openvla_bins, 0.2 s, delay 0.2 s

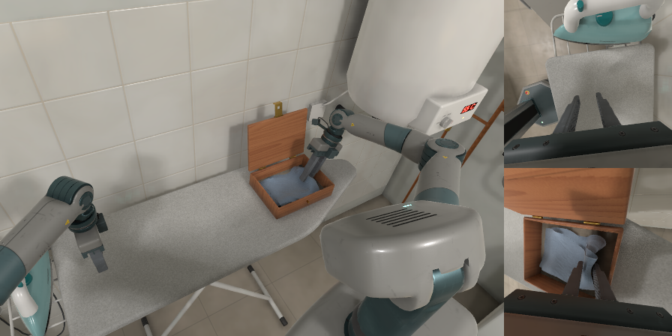R 205 36 1297, -40 78 48, 75 -1 66, 25. L -401 241 906, -8 71 70, -51 -63 58, 40. Base. Camera 1827, 8 -71 -70

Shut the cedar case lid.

127 128 127 128 128 128 50 128 128 128 128 128 128 80 128 128 128
